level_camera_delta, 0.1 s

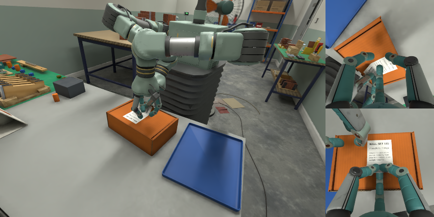R -50 362 574, -37 77 -51, -44 34 83, 1, tips 0 -9 145, 7 3 145, -8 5 146. L -41 334 477, 0 100 0, -59 0 -81, 30, tips 0 23 147, 20 -12 147, -20 -12 147. Base. Camera 476, 4 55 84, 100 -8 0

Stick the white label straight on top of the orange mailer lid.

R500500500500500500499t500501499i498500499m502498499 L494504505500500500501t500500500i500500500m500500500 B500500500
